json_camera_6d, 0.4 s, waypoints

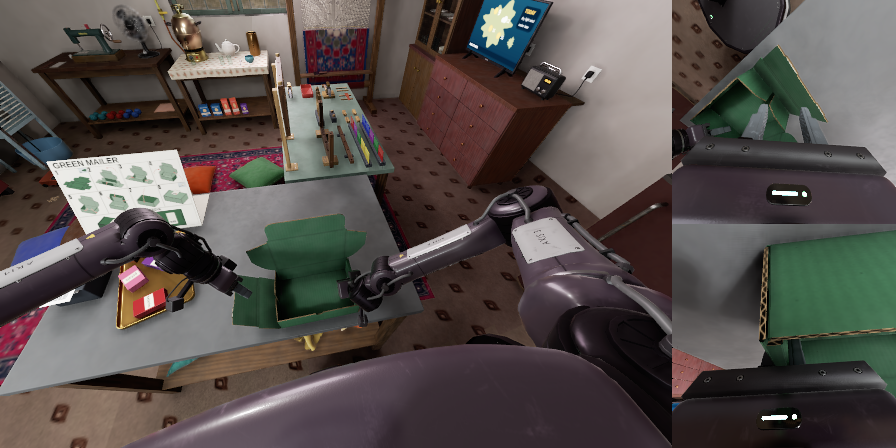R 50 193 761, -12 9 99, -98 15 -13, 9. L -260 177 608, 25 57 78, -85 -26 46, 44. Base. Head -15 52. Camera 1521, 1 -62 -78
{"right": {"position": [0.050, 0.193, 0.761], "rotation": [0.162, 0.984, -0.075, -0.980, 0.151, -0.130], "gripper": 0.009}, "left": {"position": [-0.260, 0.177, 0.608], "rotation": [-0.470, 0.775, -0.422, -0.848, -0.264, 0.460], "gripper": 0.044}, "base": [0.000, 0.000, 0.000], "head": [-0.263, 0.901]}

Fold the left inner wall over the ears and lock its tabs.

{"right": {"position": [0.049, 0.194, 0.764], "rotation": [0.155, 0.986, -0.057, -0.981, 0.147, -0.128], "gripper": 0.008}, "left": {"position": [-0.295, 0.185, 0.610], "rotation": [-0.202, 0.836, -0.510, -0.917, 0.023, 0.399], "gripper": 0.044}, "base": [0.000, 0.000, 0.000], "head": [-0.263, 0.901]}
